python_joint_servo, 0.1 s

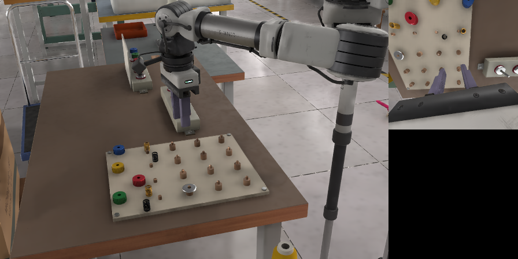R joints -64 102 81 113 75 92 121, 678 45 92, 0 -1 -100, 16 -99 1, 36. Torso joints 584. Base. Camera 862 936 527, -21 -86 -46, -97 25 -4
arm.servo_j([-1.125, 1.785, 1.421, 1.978, 1.307, 1.614, 2.108])
arm.gripper.move(0.036)
torso.move(0.584)
base.move(0.000, 0.000, 0.000)

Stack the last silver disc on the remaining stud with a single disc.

arm.servo_j([-1.197, 1.774, 1.434, 1.915, 1.330, 1.635, 2.201])
